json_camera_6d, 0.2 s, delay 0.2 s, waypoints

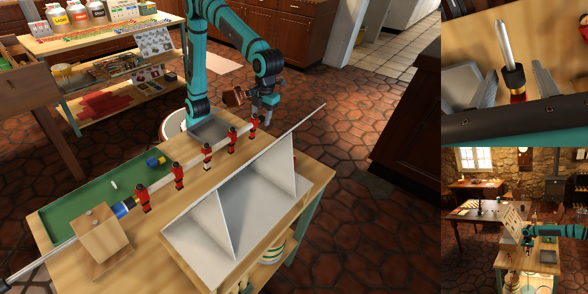R 156 -109 944, 0 75 66, 69 48 -54, 52. Base. Camera 672, 0 -75 -66
{"arm": {"position": [0.156, -0.109, 0.944], "rotation": [0.720, -0.463, 0.517, 0.694, 0.477, -0.539], "gripper": 0.052}, "base": [0.000, 0.000, 0.000]}

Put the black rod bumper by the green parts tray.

{"arm": {"position": [0.156, -0.109, 0.944], "rotation": [0.714, -0.466, 0.522, 0.700, 0.472, -0.536], "gripper": 0.024}, "base": [0.000, 0.000, 0.000]}
